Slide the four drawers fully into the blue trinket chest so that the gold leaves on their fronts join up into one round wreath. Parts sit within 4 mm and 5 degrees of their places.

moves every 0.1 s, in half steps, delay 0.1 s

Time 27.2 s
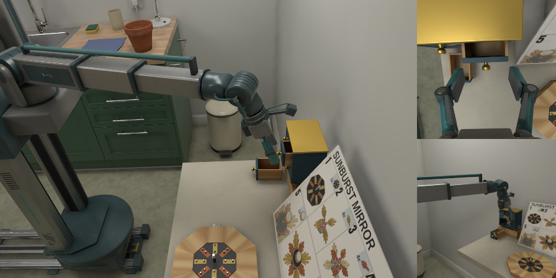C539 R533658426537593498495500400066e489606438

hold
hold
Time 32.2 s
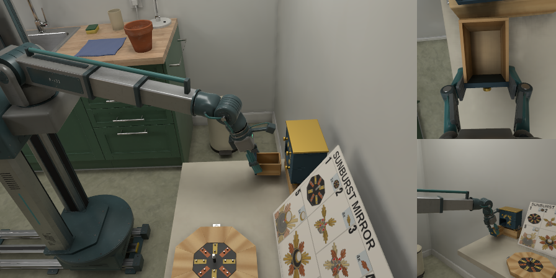C539 R523685446537593496490500400057e479631457

R509430479500490500500
R513460480
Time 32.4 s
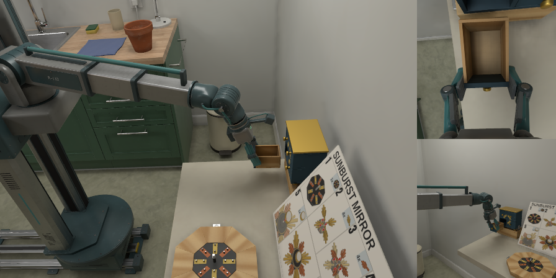C539 R523677445537593497492500400057e478624456

hold
hold
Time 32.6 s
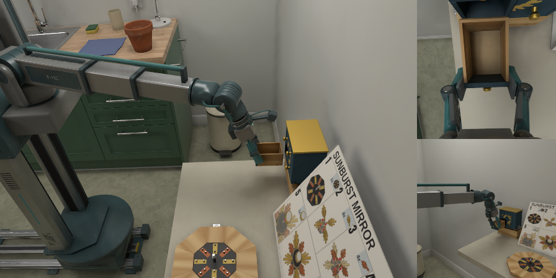C539 R524674443537593498495500400057e480620454

hold
R500498500
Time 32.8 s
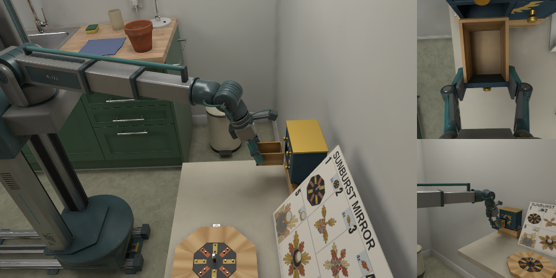C539 R524673443537593498495500400057e480619453

hold
R504498501
R513500500
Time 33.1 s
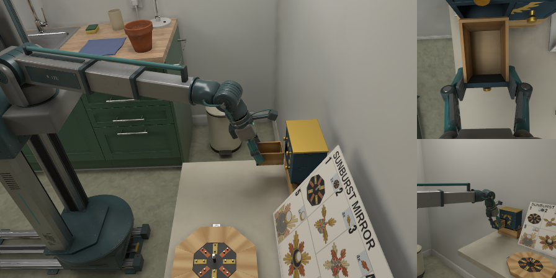C539 R524673443537593498495500400057e480619453

R521500499
R527500498
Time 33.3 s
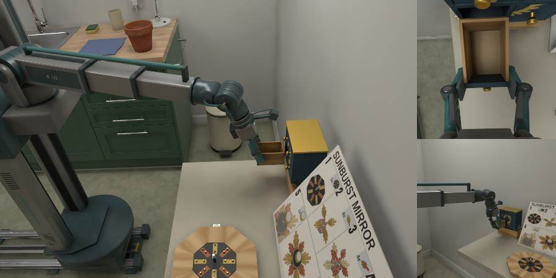C539 R525673443537593498495500400057e481619453

R535498497
R547498496
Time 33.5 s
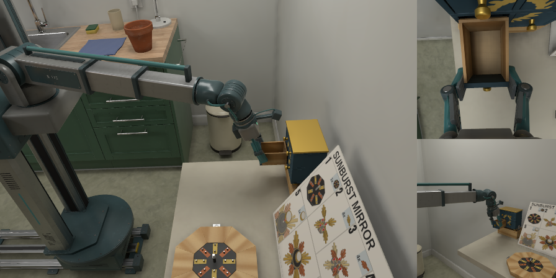C539 R528673443537593498495500400057e483619453

R557500496
R564500497
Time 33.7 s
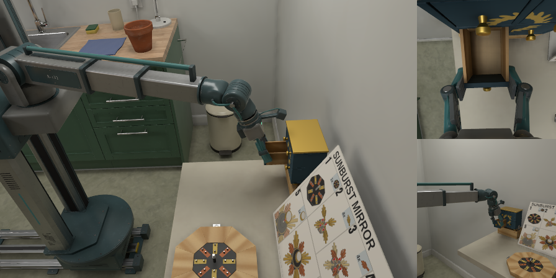C539 R532673443537593498495500400057e486619453

R558500498
R545500498
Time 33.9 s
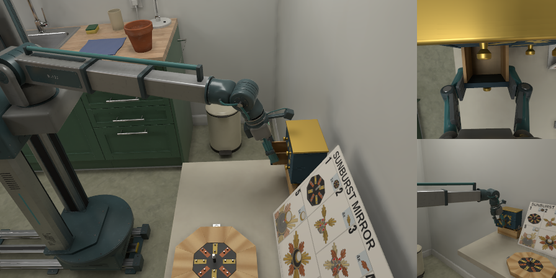C539 R537673442537593498495500400057e491619452

R530500498500500500511
hold
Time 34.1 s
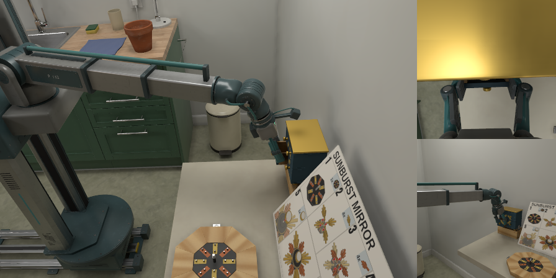C539 R541673442537593498495500400057e496619452

hold
hold
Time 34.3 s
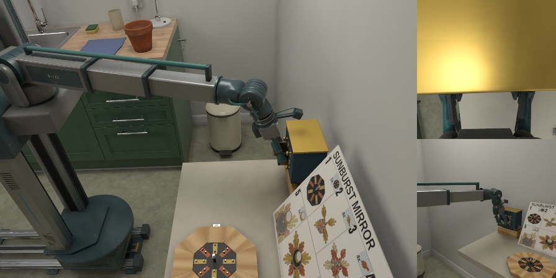C539 R542673442537593498495500400067e497619452

hold
hold
R492500501
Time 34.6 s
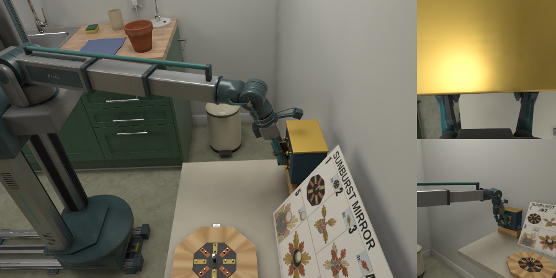C539 R542673442537593498495500400068e497619452

R476500501
R463500501
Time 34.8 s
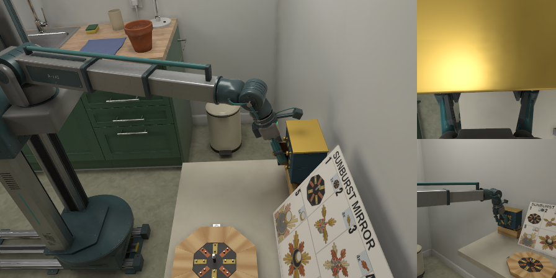C539 R541673442537593498495500400068e497619452

R458498502
R463498501
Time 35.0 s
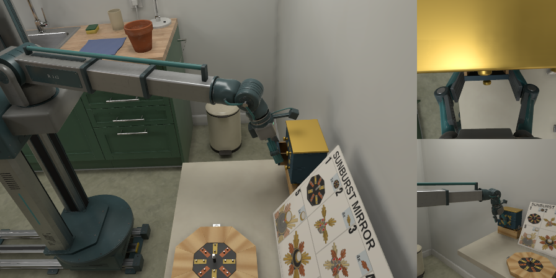C539 R538673442537593498495500400068e495619452

R473498502
R484500500
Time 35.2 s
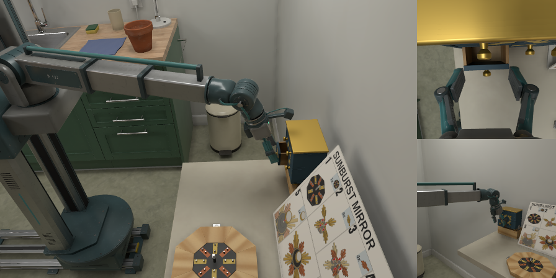C539 R535673443537593498495500400068e491619452

hold
R497500500500500500466
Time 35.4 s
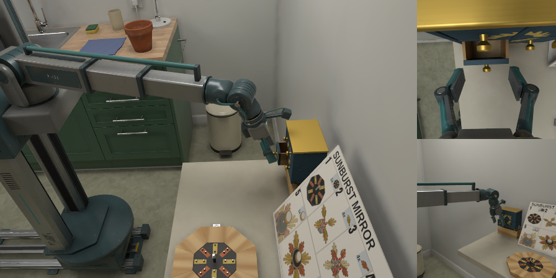C539 R534673443537593498495500400068e489619452

hold
hold
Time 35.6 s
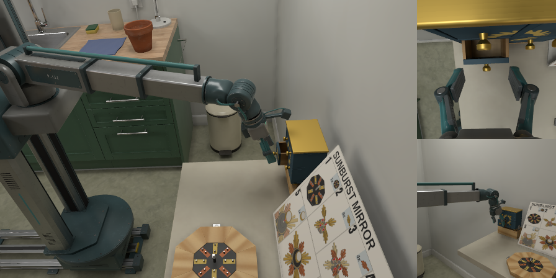C539 R534673443537593498495500400068e489619452

R500500500
hold
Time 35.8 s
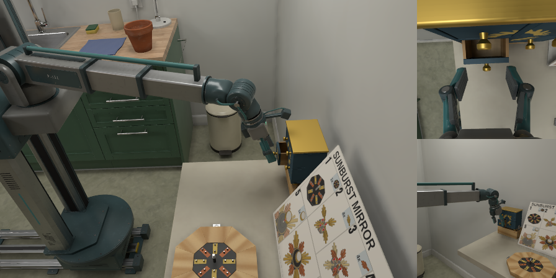C539 R534673443537593498495500400054e489619453

hold
hold
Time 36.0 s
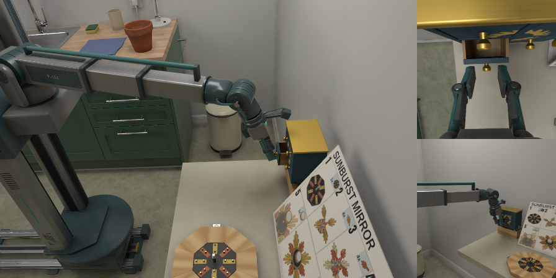C539 R534673443537593498495500400034e489619453

hold
R503500500
R514500498
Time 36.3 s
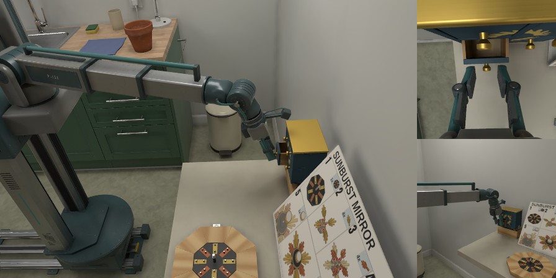C539 R534673443537593498495500400034e489619453

R530500498
R540500498
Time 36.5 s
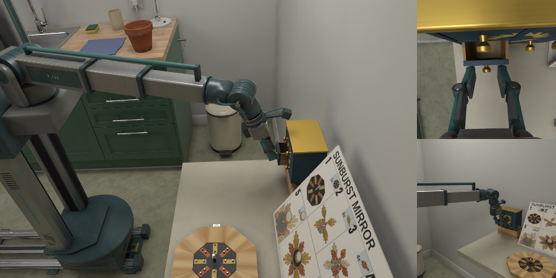C539 R535673443537593498495500400034e490619452

R542500498
R537500499
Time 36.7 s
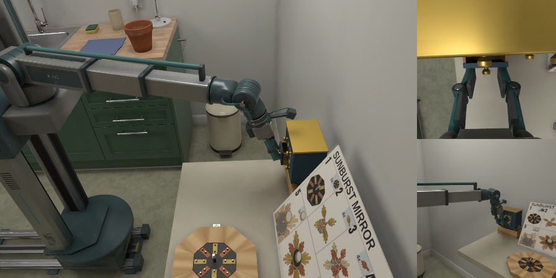C539 R538673442537593498495500400034e493619452

R527500498
R516500500
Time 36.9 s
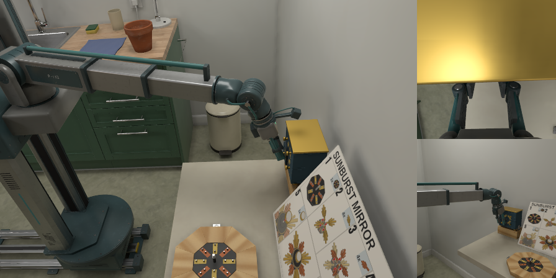C539 R541673442537593498495500400034e496619452

hold
R503500500
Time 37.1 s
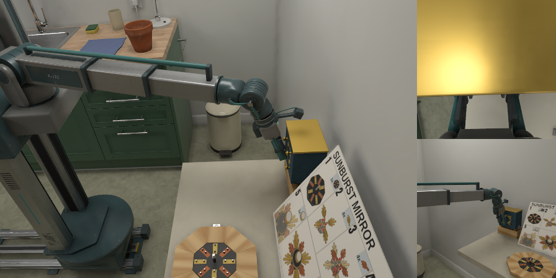C539 R542673442537593498495500400034e498619452

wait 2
R480498502
R458492502500500500515
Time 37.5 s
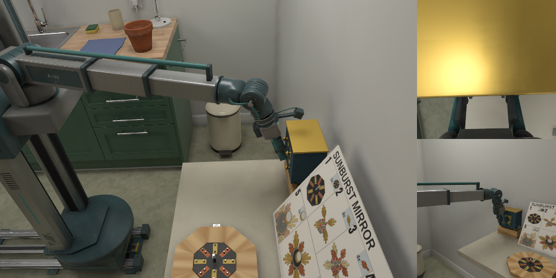C539 R542673442537593498495500400034e498619452

R434478496
R422462486500500500532
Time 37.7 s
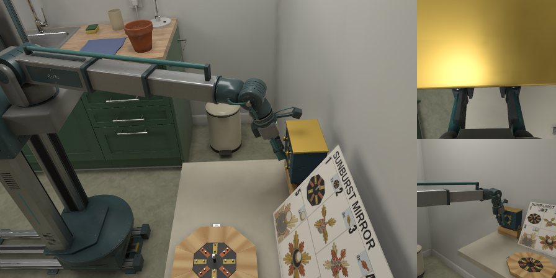C539 R540672442537593498495500400034e496619452

R421452480
R425446476500500500536
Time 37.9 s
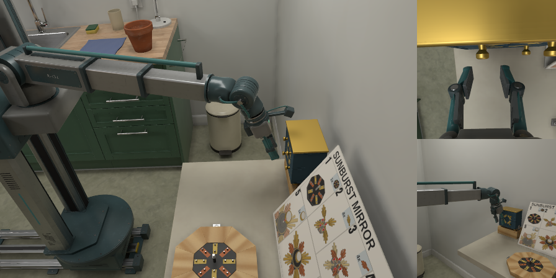C539 R534670442537593498495500400048e490616452

R429444477
R432446476500500500521
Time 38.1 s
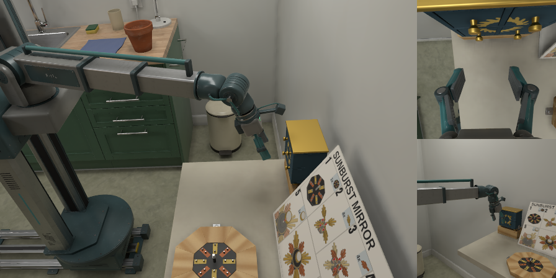C539 R527665440537593498495500400075e483612450

R438450479
R447458480
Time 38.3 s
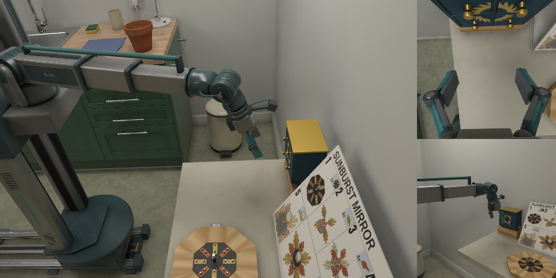C539 R522661438537593498495500400089e478609449

R464472487
hold
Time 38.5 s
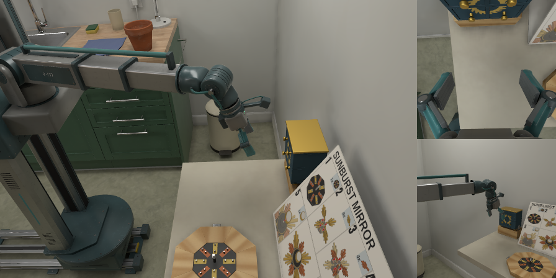C539 R517657436537593498495500400096e473605447

hold
hold
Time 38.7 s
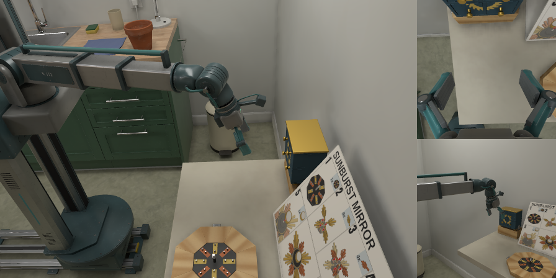C539 R515655435537593498495500400096e471604447

hold
hold
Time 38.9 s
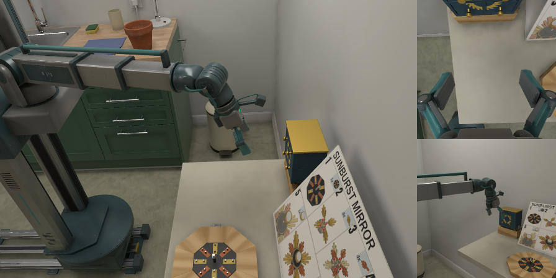C539 R515655435537593498495500400096e471604447

hold
hold
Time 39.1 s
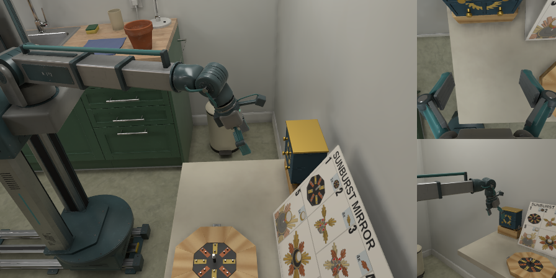C539 R515655435537593498495500400096e471604447

hold
hold
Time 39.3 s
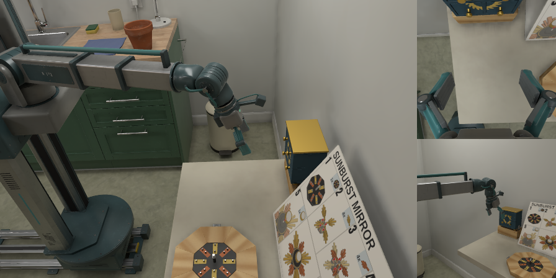C539 R515655435537593498495500400096e471604447

hold
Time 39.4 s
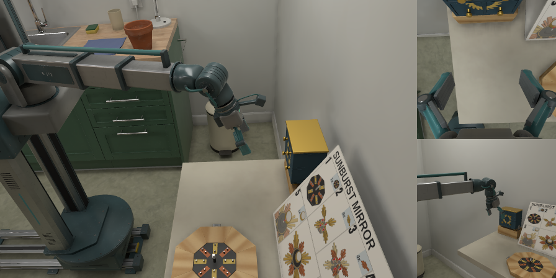C539 R515655435537593498495500400096e471604447

hold
hold
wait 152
done
